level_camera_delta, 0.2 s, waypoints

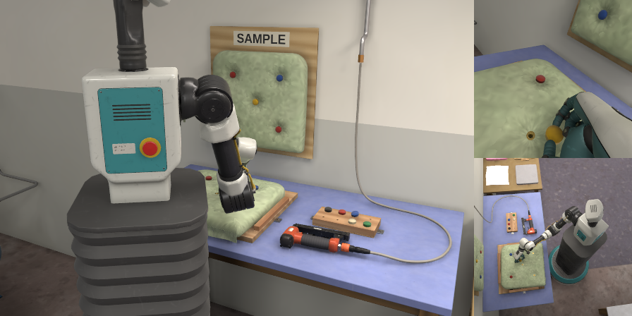R -52 666 1643, -34 94 1, 2 0 100, 11, tips 18 27 106, 18 64 108, 6 44 68, -10 42 60, -22 41 54. Base. Camera 749, 0 32 95, 100 1 0

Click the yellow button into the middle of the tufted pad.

R491501502500497500497t500501499i500496499m500500499r500500500l500500500
